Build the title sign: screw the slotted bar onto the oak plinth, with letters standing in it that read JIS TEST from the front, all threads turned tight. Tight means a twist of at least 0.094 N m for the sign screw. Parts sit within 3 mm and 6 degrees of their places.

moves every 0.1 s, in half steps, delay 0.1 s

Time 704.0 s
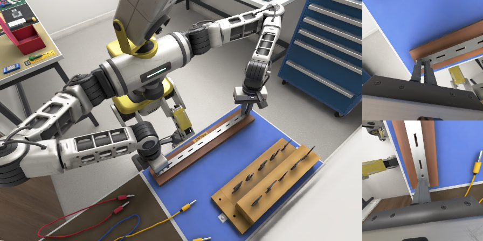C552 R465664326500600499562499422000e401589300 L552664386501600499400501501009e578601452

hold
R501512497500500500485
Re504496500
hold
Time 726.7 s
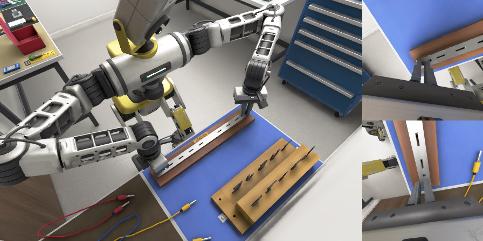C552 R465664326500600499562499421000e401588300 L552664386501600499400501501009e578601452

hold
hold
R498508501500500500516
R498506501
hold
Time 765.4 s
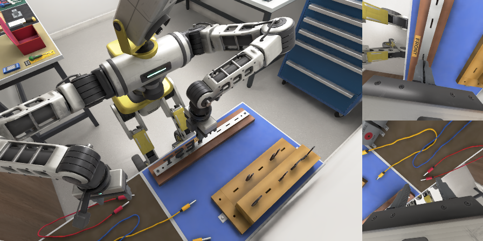C552 R442639295500600500401500486066e372590312 L504654352500600500558500418002e562583391

L502502499
L502506499
L502508499
L500510500
L500510500
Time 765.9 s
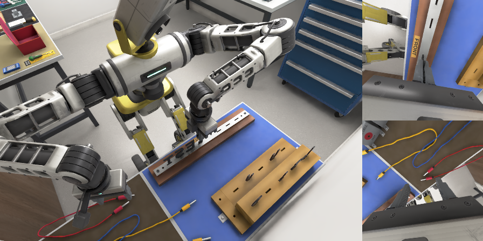C552 R442639295500600500401500486066e372590312 L504656352500600500558500418002e562584390

L500510500
L500510500
L500512500
L500512500
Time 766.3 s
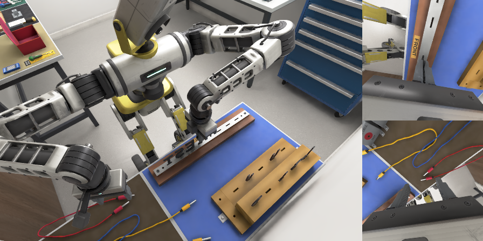C552 R442639295500600500401500486066e372590312 L504658352500600500558500418002e563585390

L500510500
L500506500
hold
hold
L500500500
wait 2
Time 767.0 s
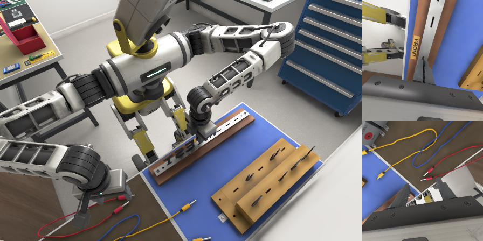C552 R442639295500600500401500486066e372590312 L504659352500600500558500418002e562586389

hold
L500500500500500500520
hold
hold
hold
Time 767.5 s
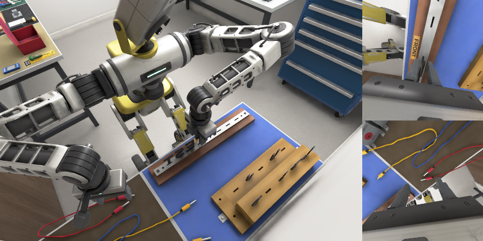C552 R442639295500600500401500486066e372590312 L504659352500600500558500418022e562586389

L500494500
L500480500
L502460499
L504436500
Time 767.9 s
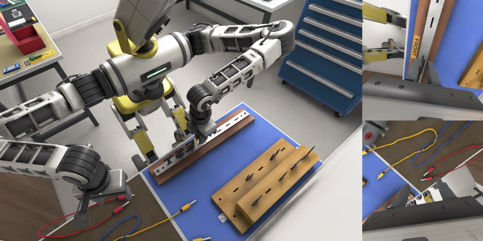C552 R442639295500600500401500486066e372590312 L504655352500600500558500418022e562584391

L519430493
L555450481
L586472471e529502544
L600486468e529508544
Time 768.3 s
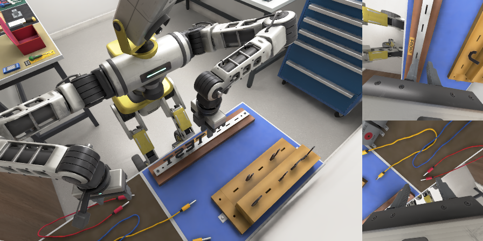C552 R442639295500600500401500486066e372590312 L515644348500600500558500418022e566581398

L601488466e524510537
L601492466500498500500
L601492466
L602490467499498498500
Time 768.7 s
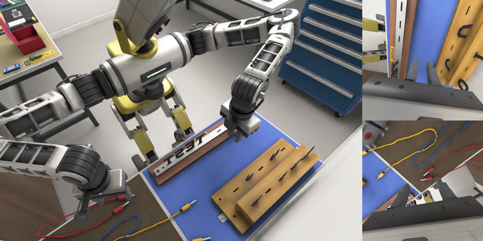C552 R442639295500600500401500486066e372590312 L537641341499600500558501419022e571584404

L603490465
L601490466e502506499
L601490466e498504492
L599490462499498498500e492504479
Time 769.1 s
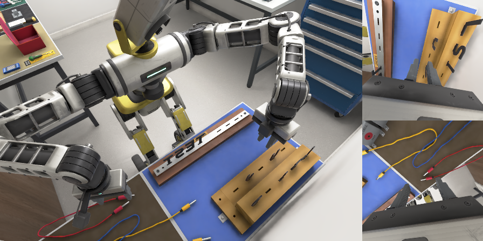C552 R442639295500600500401500486066e372590312 L559639334499600500559501419022e572586405

L591496455
L575504447
L551510449
L528516465
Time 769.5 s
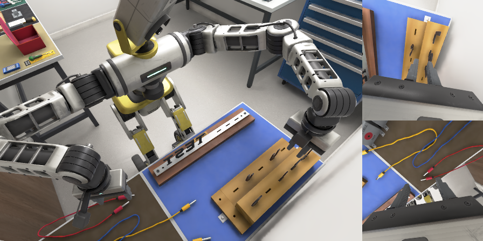C552 R442639295500600500401500486066e372590312 L575639324499600501560501420022e568589395

L511514481
L503508492
hold
hold
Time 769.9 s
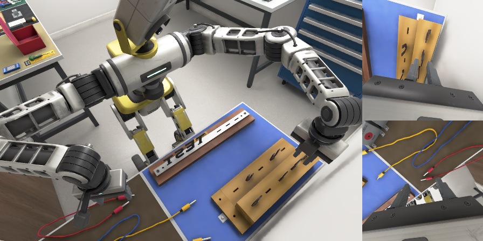C552 R442639295500600500401500486066e372590312 L577641322500600500559500420022e566591393

hold
hold
L500510500
L500524500
L500540500
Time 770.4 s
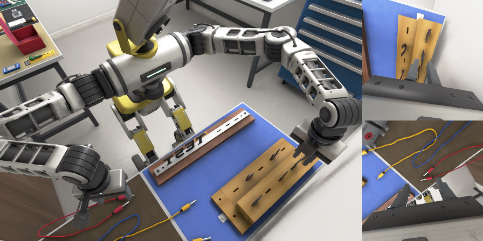C552 R442639295500600500401500486066e372590312 L577644322500600500560500420022e567592393

L499546498
L500536500e503510501
L500522500
L500508500
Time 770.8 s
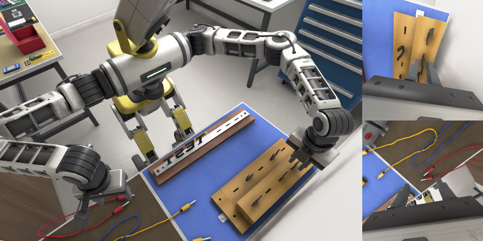C552 R442639295500600500401500486066e372590312 L577651321500600500560500420022e567595393

hold
hold
L500500500500498500478
hold
hold
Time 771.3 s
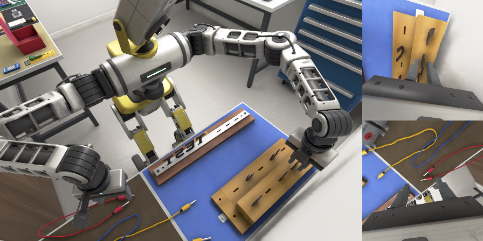C552 R442639295500600500401500486066e372590312 L577652321500600500560500420002e568595393

hold
L500498500
L500486500
L497470504
L486458518
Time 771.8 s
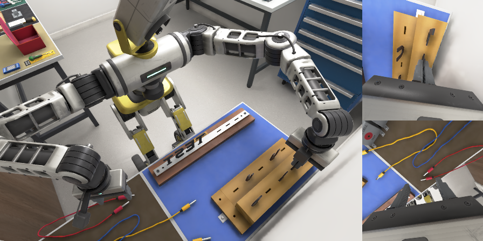C552 R442639295500600500401500486066e372590312 L577651321500600500560500420002e568595393

L471458538500502500500
L456474561
L443494576e531482574
L436506579501502502500e526486574
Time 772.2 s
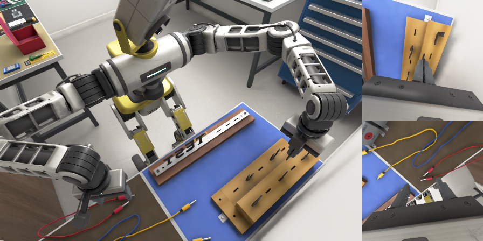C552 R442639295500600500401500486066e372590312 L569643331501600500559499420003e573589405

L428508576
L420514564
L413518554
L408520548501502502500e501494511
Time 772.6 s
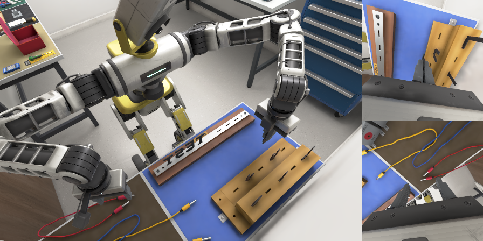C552 R442639295500600500401500486066e372590312 L556645345501600499559499419003e576589414

L407518546
L407518546
L412520548
L426520550503502501500
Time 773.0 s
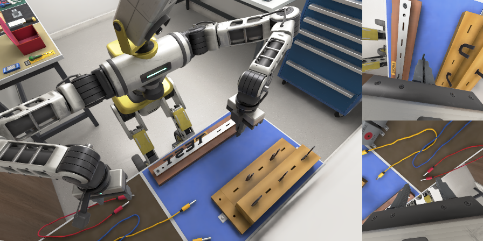C552 R442639295500600500401500486066e372590312 L536649355500600499558499419003e576588415

L445516548
L467516533e500496500
L484516518
L494512507
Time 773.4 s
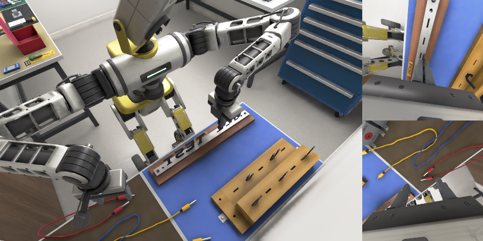C552 R442639295500600500401500486066e372590312 L524653365500600500557500418003e575587414

L499506503500500500500
hold
hold
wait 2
L502504499
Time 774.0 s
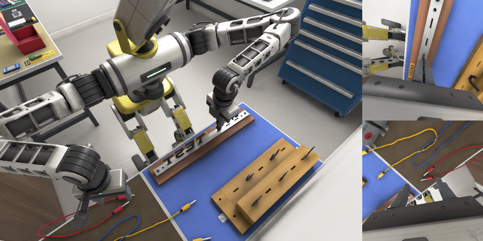C552 R442639295500600500401500486066e372590312 L523654365500600500557500418003e575588414

L502508499
L500510500
L500510500
L500510500
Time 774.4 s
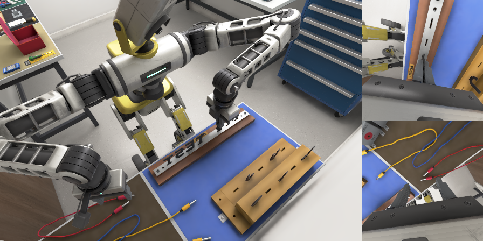C552 R442639295500600500401500486066e372590312 L523656365500600500557500418003e575589413

L501510502
L503512501
L503510501
L503510501
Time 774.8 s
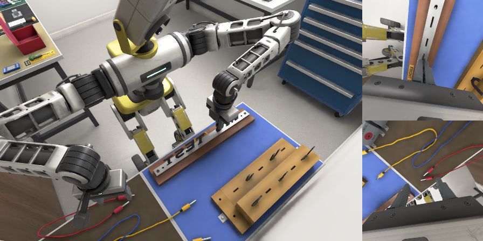C552 R442639295500600500401500486066e372590312 L523658365500600500557500418003e576589413

L503508501
hold
hold
L500500500500500500500
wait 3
L500500500500500500520
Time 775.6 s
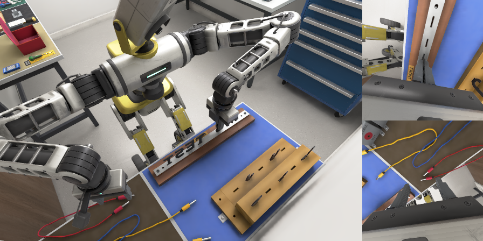C552 R442639295500600500401500486066e372590312 L523659365500600500557500418003e576590413

hold
hold
hold
L500494500
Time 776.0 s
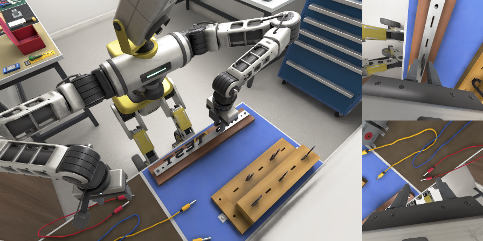C552 R442639295500600500401500486066e372590312 L523659365500600500557500418023e576590413

L503482501
L503462501
L503436496
L512430483
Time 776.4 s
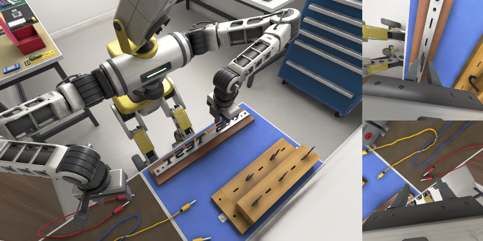C552 R442639295500600500401500486066e372590312 L523653365500600500557500418023e576588414

L535448457
L554470432502498499500e492490484
L562484420
L564488416
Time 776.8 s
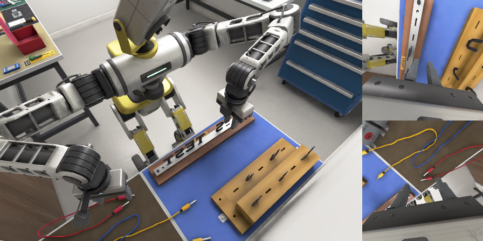C552 R442639295500600500401500486066e372590312 L533642352500600501558501419023e574585412

L566488416
L566488416497498499500e485502459
L566490416e480500454
L567490417499498498500e475504448
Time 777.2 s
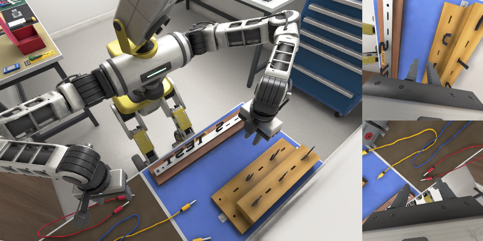C552 R442639295500600500401500486066e372590312 L548640334499600500559500419023e571586403

L566492416e469508439
L563496417e464514433
L556504427e461516437
L543512442e464516446
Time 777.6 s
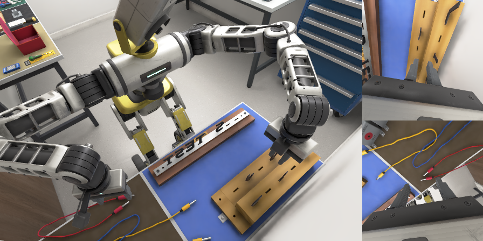C552 R442640295500600500401500486066e372590312 L561639318499600501559501420023e563588389

L527516463
L514516482499498498500
hold
hold
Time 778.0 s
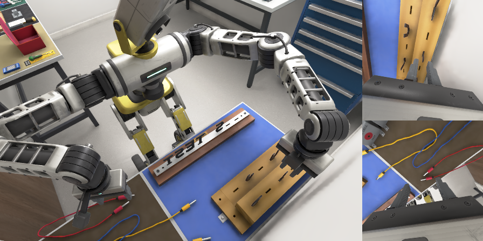C552 R442639295500600500401500486066e372590312 L565641313500600500560501420023e560590384

hold
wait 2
L499512498
L499526498
L500540500500502500500
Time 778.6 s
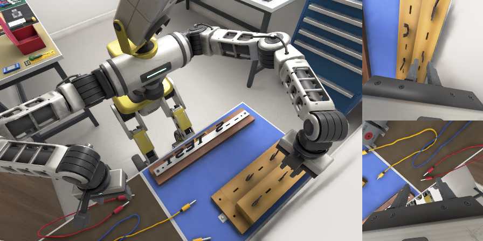C552 R442639295500600500401500486066e372590312 L565643312500600500560500420023e560592384

L502544499
L502538499
L500524500
L498510501
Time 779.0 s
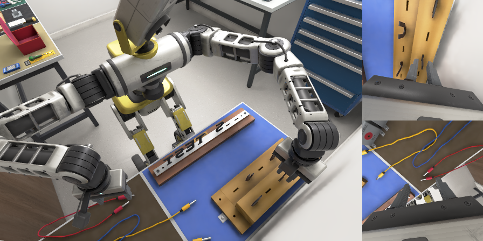C552 R442639295500600500401500486066e372590312 L565651312500600500559500419023e561596384

L500504500
hold
L500500500500500500478
hold
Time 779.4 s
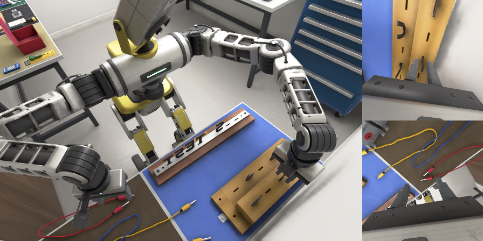C552 R442639295500600500401500486066e372590312 L565652312500600500559500420023e561596384

hold
hold
L500496500
L500486500
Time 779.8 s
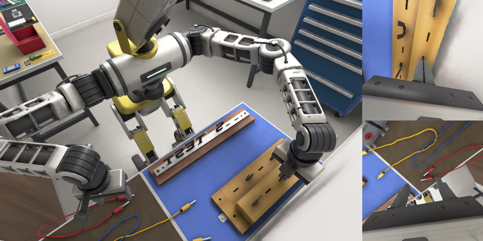C552 R442639295500600500401500486066e372590312 L565652312500600500559500419002e561596384

L498472501
L487460515
L474456534e519466535
L458472557e533468555
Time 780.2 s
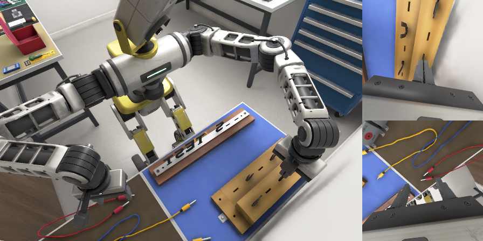C552 R442640295500600500401500486066e372590312 L563645315500600500559500419002e563591388

L446494574e539482563
L444506584e537490564
L445508586501502502500e533492564
L451512589e529494566
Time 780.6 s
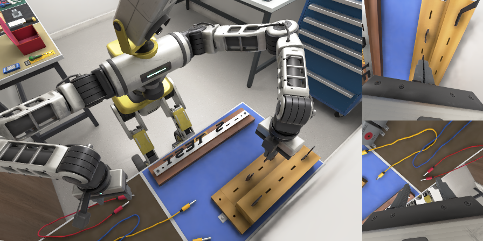C552 R442640295500600500401500486066e372590312 L553644328501600500559499419002e569588399

L459516592
L462520593
L464520592
L465520594503502501500
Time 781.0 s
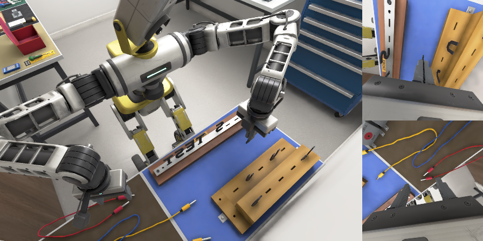C552 R442639295500600500401500486066e372590312 L543647350500600499559499419002e576589416

L464520592e512504558
L464518579
L465516563
L476516538
